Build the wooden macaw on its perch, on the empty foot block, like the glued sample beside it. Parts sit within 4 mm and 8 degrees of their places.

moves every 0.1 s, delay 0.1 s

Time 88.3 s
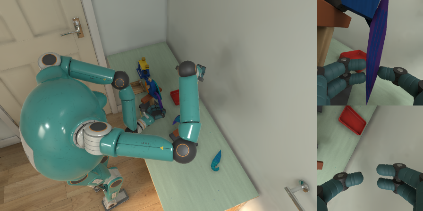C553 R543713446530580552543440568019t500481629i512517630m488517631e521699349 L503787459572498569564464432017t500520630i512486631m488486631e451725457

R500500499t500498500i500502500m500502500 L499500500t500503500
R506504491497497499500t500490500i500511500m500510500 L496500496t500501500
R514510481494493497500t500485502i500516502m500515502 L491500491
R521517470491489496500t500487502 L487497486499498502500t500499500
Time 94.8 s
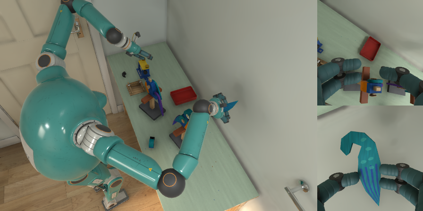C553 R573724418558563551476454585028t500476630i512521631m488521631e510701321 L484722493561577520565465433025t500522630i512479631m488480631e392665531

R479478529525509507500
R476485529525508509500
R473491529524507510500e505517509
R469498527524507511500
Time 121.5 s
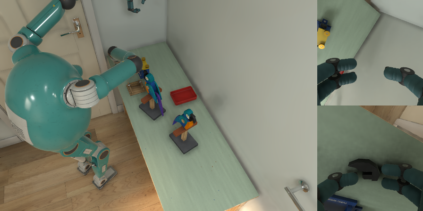C553 R438809551514598517423500564031t500475629i512523630m488523630e467723483 L474709588548587510556461573038t500528629i512473631m488473631e380672549

Rt500503500i500495500m500495500
Rt500503500i500495500m500495500
Rt500503500i500495500m500495500
Rt500504500i500495500m500495500
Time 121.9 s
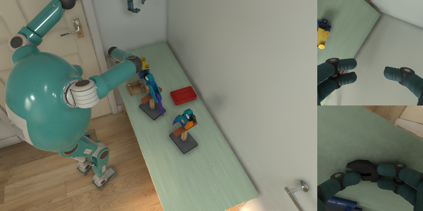C553 R438810551514597517423500564022t500478629i512517630m488517630e466723483 L474709588548587510556461573038t500528629i512473631m488473631e380672549

Rt500501500i500495500m500495500
Rt500502499i500499499m500498499
Rt500507496i500496497m500495497 L500500500
R500499500t500511494i500493496m500493495 L500500498501502500500t500495500i500504500m500504500
R500494500t500511494i500492496m500491495 L502500488503507500500t500497499i500502499m500502499
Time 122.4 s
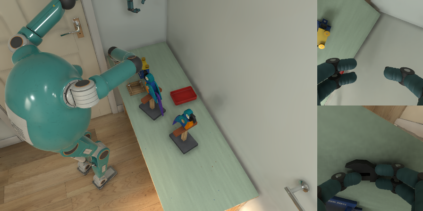C553 R438810551514597517423500564019t500479630i512515630m488515631e466723483 L474709588548587510556461573038t500528629i512473631m488473631e380672549

R500486500t500513494i500490496m500489495 L504500477506513501500t500493498i500505498m500505498
R501474499503502502500e511482496 L506500467508519501500t500500499i500501500m500501500
R504463498506504504500t500512494i500491496m500491496e520476490 L507500462510524500500t500496499i500504499m500505499
R511454495509508507500t500510495i500493496m500492496e530474479 L507501462511526500500t500500501i500501501m500501501
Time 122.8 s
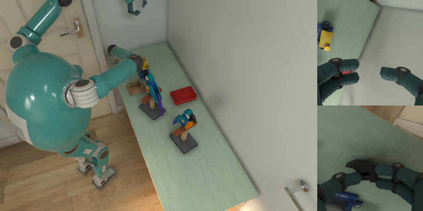C553 R438804551513597519424498565019t500479630i512515631m488515631e469719482 L475709579549587508569456558029t500523628i512477629m488477630e376668551

R517450491511511509500 L506502465510526500500t500498500i500503500m500503500
R524448488514514511500 L506500468510526499500t500502501i500499501m500499501
R528452484515516513500t500511494i500492496m500491496 L506501470510526498500t500501501i500499501
R531457482514517514500t500512493i500491495m500490495 L506501472511526498500i500499501
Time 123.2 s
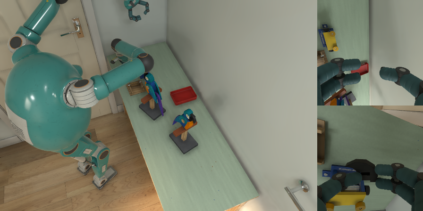C553 R446779546504593537440473575019t500479630i512515631m488515631e488707463 L478709562552585501584448513027t500523629i512479630m488479630e372665552

R532460483514517514500t500513493i500490495 L505502473511526498500
R532462483514518514500e523489447 L505502473510525497500
R532464482513519514500t500510494i500493496m500492496e517489448 L505501474510525496500
R531465481513519514500e512491449 L505501474511526496500
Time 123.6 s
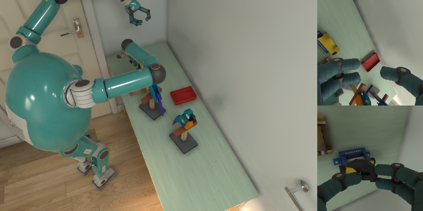C553 R458763540498584554466449579019t500479630i512515631m488515631e497703445 L480710551555583495580445477028t500523629i512478631m488478630e372666553

R532465481513519513500 L505500474511526495500
R532466480513519513500 L505504475510525495500
R533463480513520512500 L505501475510525495500
R534462479514520512500 L506502473510525494500
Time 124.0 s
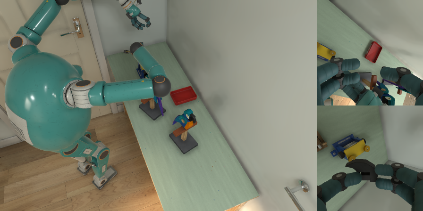C553 R472747532500572570502430572019t500479630i512515631m488515631e501699422 L482710539558581486560447440028t500523629i512478631m488478630e373669553

R534462478514519511500 L506502473510525493500
R534462477513517510500 L506502472510525493500
R533462479513515508500 L507502471510525493500
R528468482511512506500 L508505474509522493500
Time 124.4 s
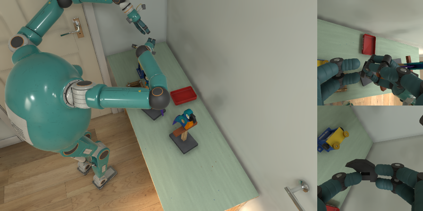C553 R488730522512557581532421551019t500479630i512515631m488515631e499693402 L484711527558577475526454415028t500523629i512478631m488478630e376673553

R521476486508509504500 L509508479507517494500
R511487493504505502500 L509509487503510497500
R503495498 L507509493
L504505498
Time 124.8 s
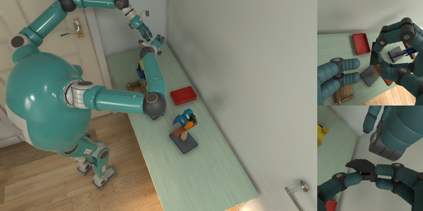C553 R497719516520548586544418536019t500479630i512515631m488515631e495689392 L488714517557575468499461408028t500523629i512478631m488478630e381677552

L501501500500500499500
L500500500
L500500500
hold
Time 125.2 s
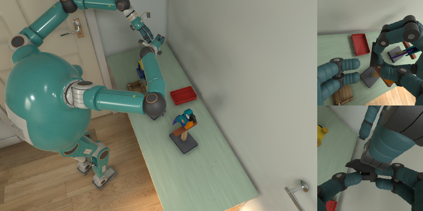C553 R497719516520548586544418536019t500479630i512515631m488515631e495689392 L489715517558575467498461408028t500523629i512478631m488478630e381678551

hold
L506504497501502499500
L512509493501503497500t500495500i500504500m500504500
L514511492500503496500i500505500m500505500
L512509493500503497500t500495500i500505500m500505500
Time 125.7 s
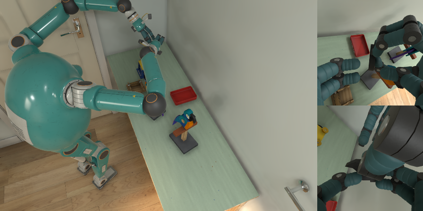C553 R497719516520548585544418536019t500479630i512515631m488515631e495689392 L491717515559574467495462408027t500522629i512479631m488479631e383680550

L508507495t500497500i500505500m500505500
R500500500 L505506497t500498500i500505500m500505500
L502503499500500499500t500498500i500505500m500505500
Lt500497500i500505500m500505500
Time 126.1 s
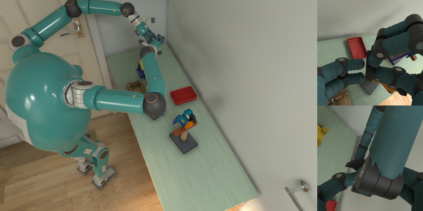C553 R497719516520548586544418536019t500479630i512515631m488515631e495689392 L495720513560572465492462408015t500517629i512485631m488485631e386684548

L500500500t500496500i500505500m500505500
Lt500496500i500500499m500500499
Lt500496500m500499500
Ri500493497 Lt500499499i500503499m500502499
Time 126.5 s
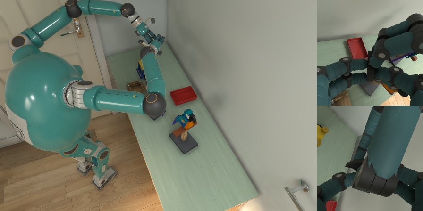C553 R497719516520548586544418536019t500479630i512515631m488515631e495689392 L496720513560572465491462408008t500514630i512489631m488489631e386684549

L500500500t500497497i500507497m500507497
Lt500494495i500510496m500510496
Rt500507496i500495498m500494497 Lt500492494i500510495m500509495
Rt500503499i500498499m500498499 Lt500491495
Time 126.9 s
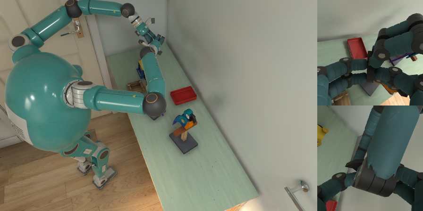C553 R497719516520548586544418536019t500479630i512515631m488515631e495689392 L496721513560572465491462408005t500512629i512490630m488490630e386684548

R500500500t500499500i500501500m500501500 Lm500508496
Rt500498500i500502500m500502500
R500500500t500496500i500504500m500504500
Rt500495500i500505500m500505500
Rt500495500i500507500m500507500
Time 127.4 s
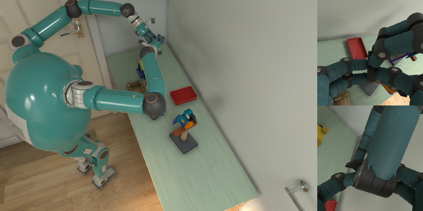C553 R497719516520548585544418536023t500477630i512517631m488517631e495689392 L496720512560572465491462408005t500512629i512490630m488490630e386684548

Rt500499500m500505500
R499497495
R498494489
R498490483500501500500
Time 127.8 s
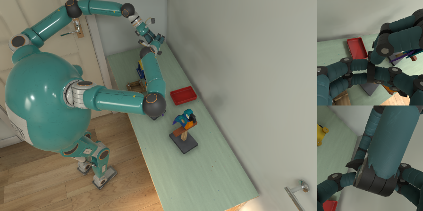C553 R497718516520548585544418536032t500474630i512523631m488523631e494688391 L496720512560572465491462408005t500512629i512490630m488490630e386684548

R501489480499502500500
R520492486494504502500 L498501497502498498500e495491502
R541496495487507503500 L495502492503495496500
R554497503482507503500 L493503489503493494500
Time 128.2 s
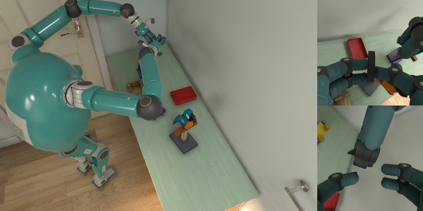C553 R500714508523551583546420537032t500475630i512524631m488524631e491684385 L495721512561571466492463407005t500512629i512490630m488490630e386682549

R557495508480504503500e517505541 L492505486504493493500
R549494508483500502500 L491505484504495492500
R537492506488498501500 L490504484504496492500
R521495503493499500500 L491503485505498493500e496474488
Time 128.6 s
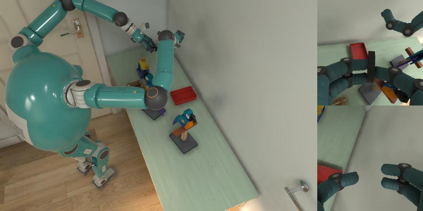C553 R525713511523574564551435556032t500475630i512524631m488524631e498686403 L491723506573565478498470405005t500512629i512490630m488490630e380670548

R507498501 L491504486505500493500e498480489
L490507484506503493500
L488509482507507492500
L488507480508513490500e497518514
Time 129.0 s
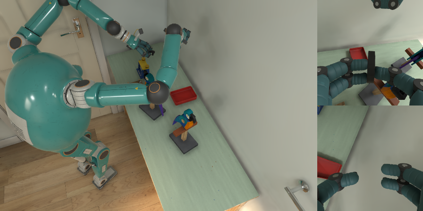C553 R529712511523576561551438559032t500475630i512524631m488524631e498686405 L487725500578560482495478403005t500512629i512490630m488490630e379665546

L488508480508519490500e495517514
L488508481507523491500e494513512
L489507483506525492500e496507507
L491507484504525493500
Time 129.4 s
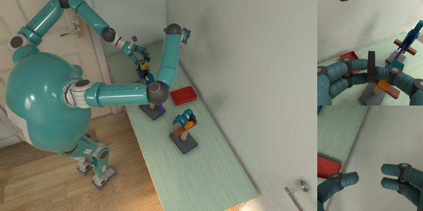C553 R529711511523576561551437559032t500475630i512524631m488524631e498686405 L482728491580550467467491406005t500512629i512490630m488490630e378672552

L493506485502525494500
L495508486501524495500
L498511488500521496500
L501512491500513498500
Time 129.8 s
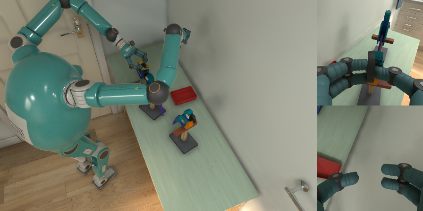C553 R529711511523576561551437559032t500475630i512524631m488524631e498686405 L478731484567545441434500425005t500512629i512490630m488490630e379671550

L503510494500505499500
L503506497
hold
hold
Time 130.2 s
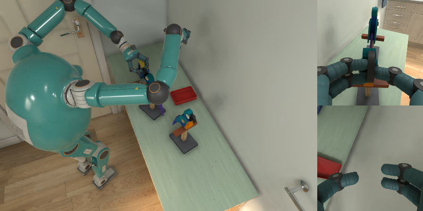C553 R529712511523576561551437559032t500475630i512524631m488524631e498686405 L479735481561543433426501433005t500512629i512490630m488490630e383674548

hold
hold
Rt500496500i500504500m500504500 L497495502
L495490505500498500500
L498488507501490500500
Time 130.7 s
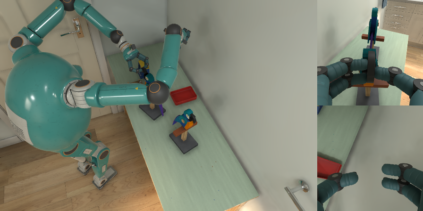C553 R529712511523576561551437559036t500473630i512526631m488525631e498686405 L478734482561543433426501433005t500512629i512490630m488490630e382674548

L501488508503482501500
L502489508503479501500
L503490507503479501500
L504491508502477501500
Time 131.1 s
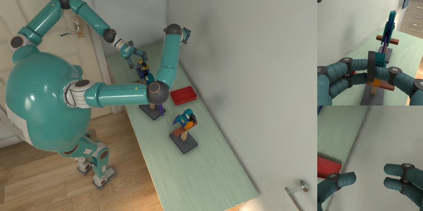C553 R529712511523576561551437559040t500471630i512528631m488527631e498686405 L479729485575546453446503416005t500512629i512490630m488490630e377674553

L505489508501475501500e505514502
L506487509499474501500e511504493
L508485509497473501500e514497487
L509486511494473502500e516494483
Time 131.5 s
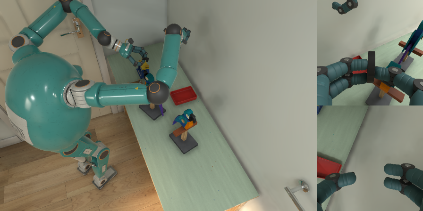C553 R529712511523576561551437559040t500471630i512528631m488528631e498686405 L481724490586548484480502402005t500512629i512490630m488490630e379679554

R498499499500499501500 L510485513491474504500
R487498493500496503500 L513487516487477508500
R474494486502492505500 L516487519484483510500
R462493480508489504500 L516490520483491513500
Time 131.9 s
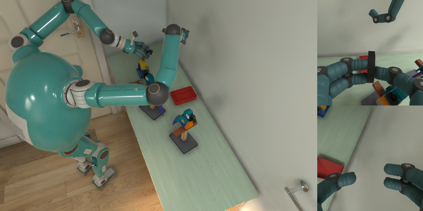C553 R524711509518576562550439561040t500471630i512528631m488528631e498686404 L487718496583556507517487402005t500512629i512490630m488490630e385676547

R456493477515487502500 L517493519484498514500
R458493479520487499500 L516493517486504513500
R464495485521489497500 L514496516488506512500
R472499493517493496500 L512497513490506510500i500508497
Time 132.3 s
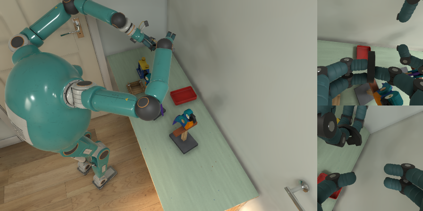C553 R506707500505560580540425553040t500471630i512528631m488528631e489682383 L494715504569572493523469408005t500512629i512490630m488490630e387677545

R480502499513495497500 L509498510493506508500
R489504506507497498500 L504499505497504504500
R497505509 L501500501
R499504507 L500500500500500500500
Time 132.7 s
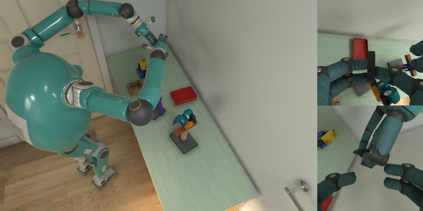C553 R499708501502546589534416543040t500471630i512528631m488528631e483678375 L497714507561577482520463409005t500512629i512490631m488490630e390681543

hold
hold
hold
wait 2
R500500500501500500500
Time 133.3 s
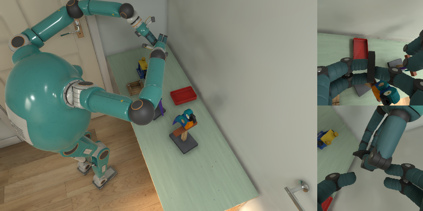C553 R499709502502546589534416543040t500471630i512528631m488528631e484679377 L497714507561577482520463409005t500512629i512490631m488490630e391681543

hold
R500500500
hold
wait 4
R499504507
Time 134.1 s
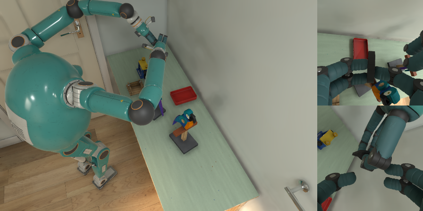C553 R499709502502545589534416542040t500471630i512528631m488528631e484679377 L497714507561577482520463409005t500512629i512490631m488490630e391681543

R498508515499499501500t500504500i500496500m500496500
R498510517t500505499i500498499m500498499
R499508515t500505500i500497500m500497500
R499506511t500504500i500495500m500495500
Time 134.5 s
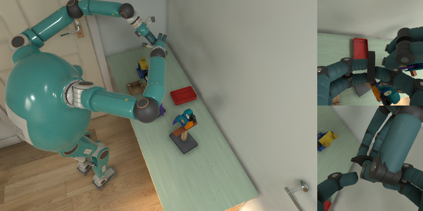C553 R498712509501546589534417543033t500475629i512525631m488525631e489683382 L497714507561577482520463409005t500512629i512490631m488490630e391681543

R499504508i500495500m500495500
R500502504t500502500i500495500m500495500
Rt500502500i500495500m500495500
Rt500503500i500495500m500495500 Li500508495
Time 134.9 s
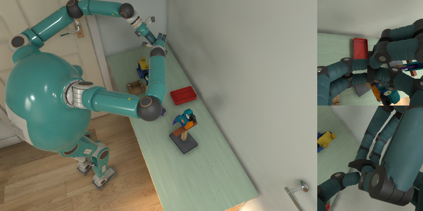C553 R498713511501546589534417543025t500478630i512520631m488520631e491685385 L497714507561577482520463409005t500512629i512490631m488490630e391681543

Rt500503500i500499500m500495500
Rt500504500m500499500
Rt500504499
Rt500503498i500495498m500496498
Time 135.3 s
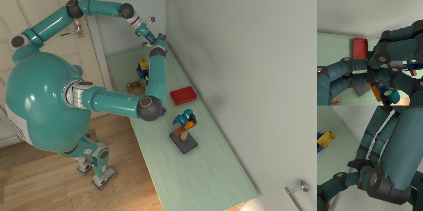C553 R498713511501546589534417543020t500481630i512519631m488517631e491685384 L497714507561577482520463409005t500512629i512490631m488490630e391681543

Rt500506495i500491496m500491495
Rt500509494i500489495m500488494 Lt500494496i500506496m500506497
Rt500510494 Lt500498499i500502499m500502499
Rt500511494m500488495 Lt500501500i500499500m500499500
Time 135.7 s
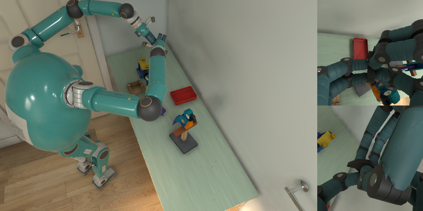C553 R498713511501546589534417543019t500481630i512517631m488517631e491685384 L497714507561577482520463409005t500512629i512490631m488490630e391681543

L500499500t500502500i500498500m500498500
Ri500490495 Lt500503500i500497500m500497500
Rt500508495i500493497m500491496 L500499500t500504500i500496500m500496500
Li500495500m500496500
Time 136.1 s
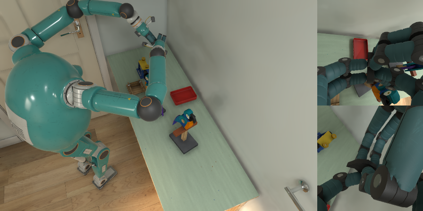C553 R498713511501546589534417543019t500481630i512517631m488517631e491685384 L497714507561577482520463409011t500515629i512487631m488487631e390681543

hold
Rm500492496 Li500498500m500498500
hold
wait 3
L499500500501499496500
